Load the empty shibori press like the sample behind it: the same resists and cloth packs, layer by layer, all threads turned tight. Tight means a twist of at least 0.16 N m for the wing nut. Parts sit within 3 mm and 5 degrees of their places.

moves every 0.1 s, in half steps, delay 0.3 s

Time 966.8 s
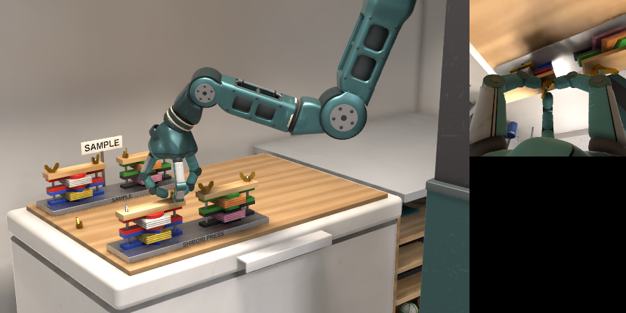C516 R469625619500600500597500478022t500480636i516509637m483510636e552580614

Rt500502500i495497499m501500500
Rt500501498i497498497m502499498
Rt500507495i490494491m509495493
Rt500512491i484491485m515491487
R498500500500508500500t500513491i482489483m517490486
R498498500500522500500t500514491
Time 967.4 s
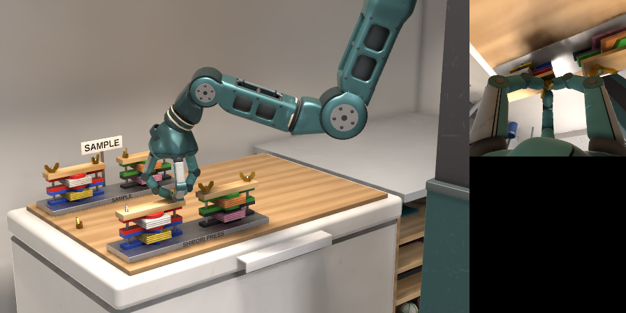C516 R470625619500600500597500478012t500484637i511507638m487507637e552580614

R498498500500534500500i483490484
R496498499500538500500
R496500499500540500500
R498500500500540500500
R498500500500540500500
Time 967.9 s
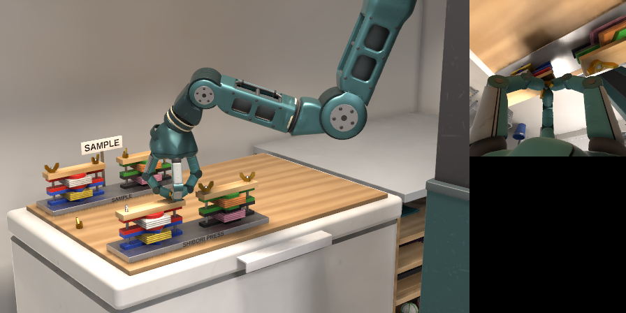C516 R470625619500600500594500465010t500485636i510506637m489506635e551579614

R498500500500540498500
R498500500500540498500
R498500500500540498500
R498500500500540500500
R498500500500540500500
